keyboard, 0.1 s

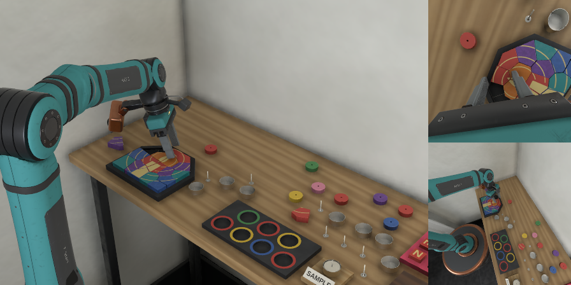R -142 953 1477, 24 97 -4, -16 0 -99, 52. Camera 992, -2 54 84, 100 3 0

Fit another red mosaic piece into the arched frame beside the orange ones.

> z5
